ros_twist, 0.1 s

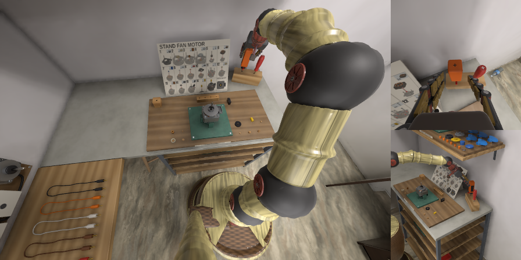R 796 -92 223, 61 -13 -78, -22 -98 0, 65. Camera 43 192 677, 47 2 -88, 3 -100 0

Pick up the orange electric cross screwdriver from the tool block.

twist: {linear: {x: 0.000, y: 0.000, z: 0.000}, angular: {x: 0.00, y: 0.00, z: 0.00}}
gripper: {position: 0.065}
